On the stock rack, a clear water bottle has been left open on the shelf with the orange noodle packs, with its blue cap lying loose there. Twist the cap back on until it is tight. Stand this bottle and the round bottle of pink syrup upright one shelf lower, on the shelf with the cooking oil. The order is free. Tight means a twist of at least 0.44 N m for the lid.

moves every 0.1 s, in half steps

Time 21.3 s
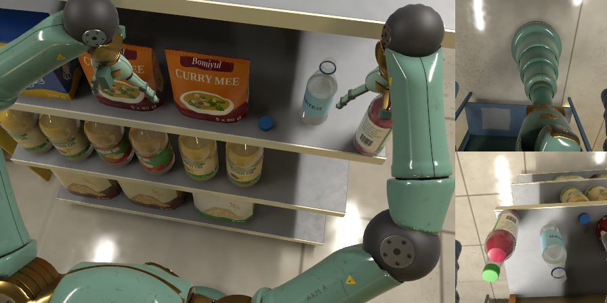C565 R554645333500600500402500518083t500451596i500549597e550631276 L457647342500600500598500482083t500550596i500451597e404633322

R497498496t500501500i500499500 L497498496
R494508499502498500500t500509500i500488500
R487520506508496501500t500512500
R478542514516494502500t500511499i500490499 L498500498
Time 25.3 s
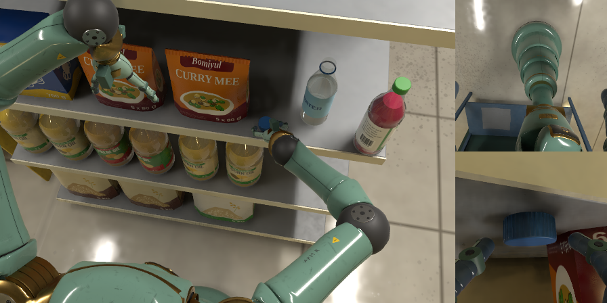C565 R520737376481567572403500475046t500472596i500528597e553680294 L457647342500600500598500482083t500550596i500451597e404633322

R496512511
R497506505
hold
hold
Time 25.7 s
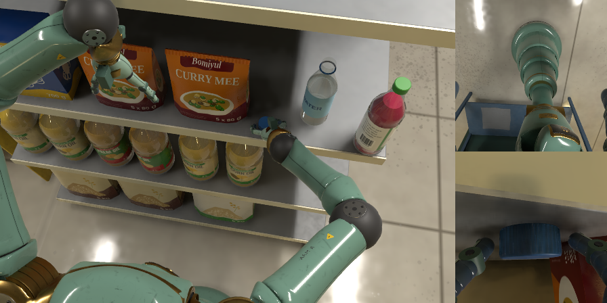C565 R519739379482567572403500475046t500472596i500528597e551681296 L457647342500600500598500482083t500550596i500451597e405633322

hold
Rt500505500i500495500
hold
Rt500505500
Rt500505500i500495500
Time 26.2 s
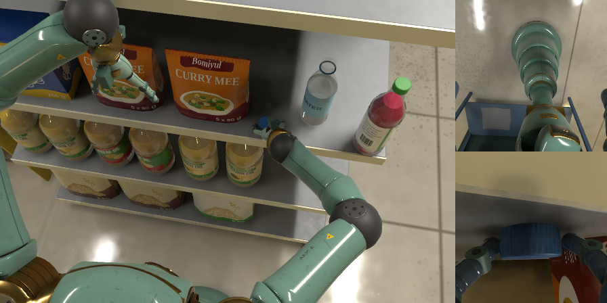C565 R519739379482567572403500475036t500477596i500524597e551681296 L457647342500600500598500482083t500550596i500451597e405633322

Rt500501500i500498500
Rt500510498i500485496
Rt500522491i500468485
Rt500528486i500463477
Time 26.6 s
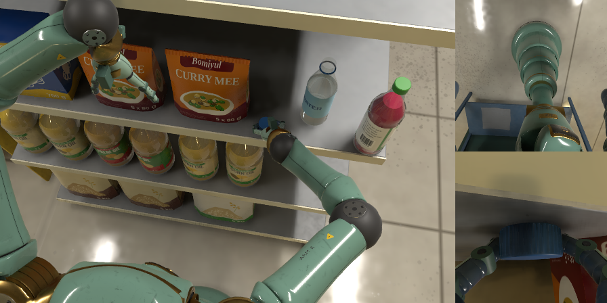C565 R519739379482567572403500475029t500480596i500520596e551681296 L457647342500600500598500482083t500550596i500451597e405633322

R497492496t500524489i500467482
R497480496t500522491i500469485
R501460496t500519493i500472487
R507440493500502500500t500518494i500473489
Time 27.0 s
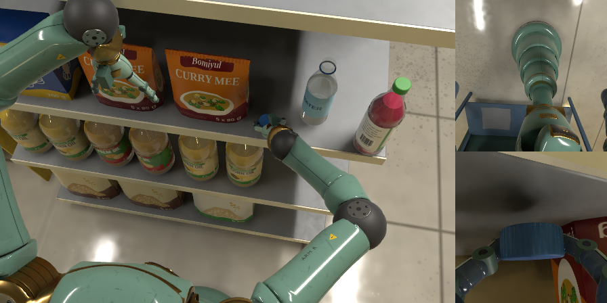C565 R520733378482567572403500475028t500481595i500520596e552679296 L457647342500600500598500482083t500550596i500451597e405633322

R521424489500508500500t500517494i500475489e519452481
R536416484500514500500t500517495i500475490e522448474
R547414479500516500500t500516495i500476491
R553412478498518500500
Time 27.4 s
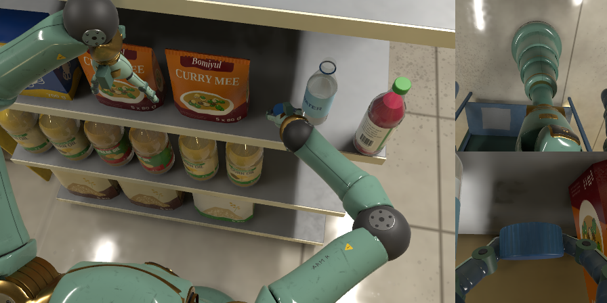C565 R528716375489567574401500485028t500480596i500520596e557669289 L457647342500600500598500482083t500550596i500451597e404633322

R555412477498520500500t500515495i500478492
R555412477500522500500i500479492
R555414477500520500500t500514496i500480493e515468463
R555414477500520500500e510468470
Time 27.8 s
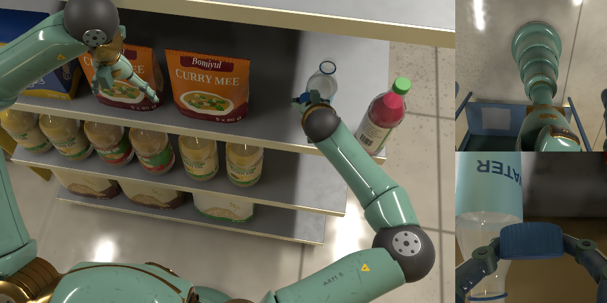C565 R541698371500567574400500500029t500480596i500520596e562662280 L457647342500600500598500482083t500550596i500451597e404633322

R549414486500518500500e505474479
R536416500500514500500e496474499
R524430512500508500500t500513496
R511448517i500481494
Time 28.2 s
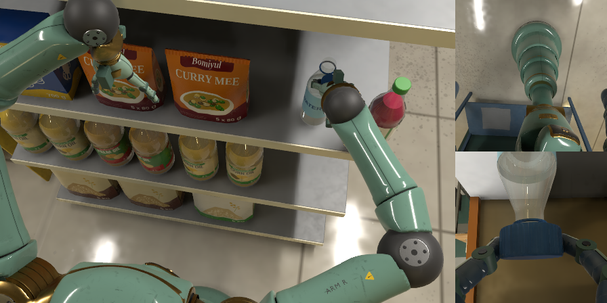C565 R548684371506567574400500508029t500480596i500520596e562656278 L457647342500600500598500482083t500550596i500451597e405633322

R502470512
R497486505
hold
hold
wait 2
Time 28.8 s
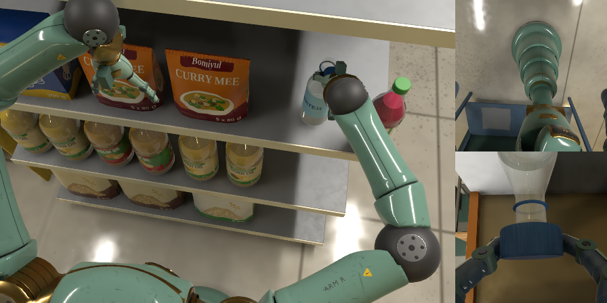C565 R549680373506567574400500509029t500480596i500520597e561655280 L457647342500600500598500482083t500550596i500451597e405633322

hold
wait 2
R497500507
R499504518
R500506536500502500500
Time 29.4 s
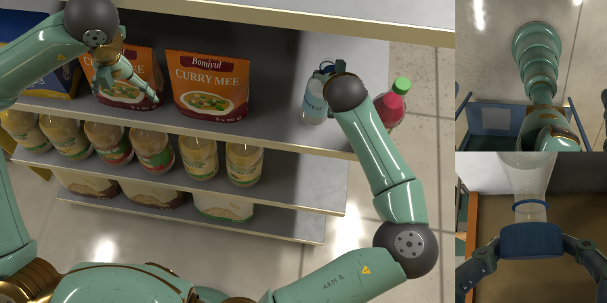C565 R549680375506567574400500509029t500480596i500520597e560655281 L457647342500600500598500482083t500550596i500451597e405633322

R501508548
R501510546
R500510536
R499510520502500498500
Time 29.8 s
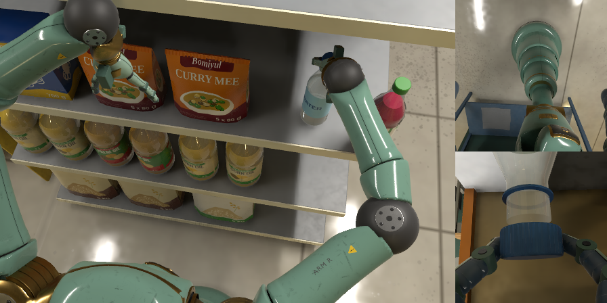C565 R550683385507567574400500510029t500480596i500520597e555656290 L457647342500600500598500482083t500550596i500451597e405633322

R499514506
R498516498
R498516498
R498516498
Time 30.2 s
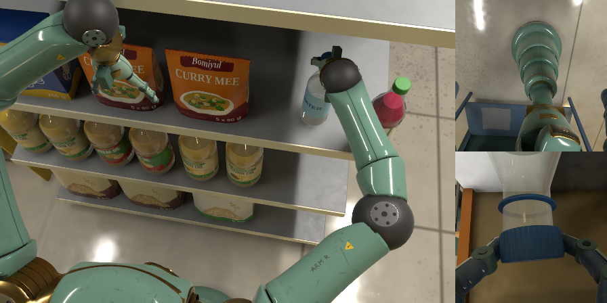C565 R550686386507566574400500509029t500480596i500520597e555657291 L457647342500600500598500482083t500550596i500451597e404633322

R498516498
hold
Rt500514496i500479493
hold
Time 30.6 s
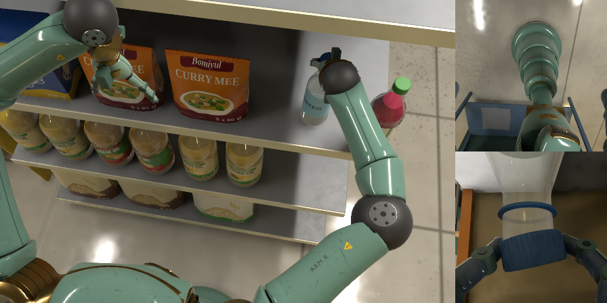C565 R550687386508566574400501509029t500480596i500520597e555658291 L457647342500600500598500482083t500550596i500451597e405633322

hold
R499506496
R499502496498500502500
R499498496501500506500
R499496496502500512500
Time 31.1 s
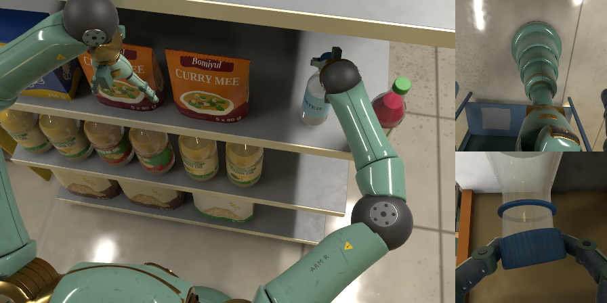C565 R550686386506566575400499509029t500480596i500520597e555658291 L457647342500600500598500482083t500550596i500451597e405633322

R499496496502500516500
R499496496505502519500
R499498496505502519500
R499498496504500516500
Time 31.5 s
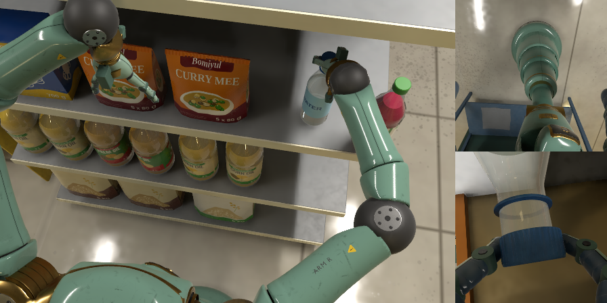C565 R550685386499565576401487510029t500480596i500520597e556659290 L457647342500600500598500482083t500550596i500451597e405633322

R499498496
Rt500513496i500480493
hold
Rt500512497i500481494
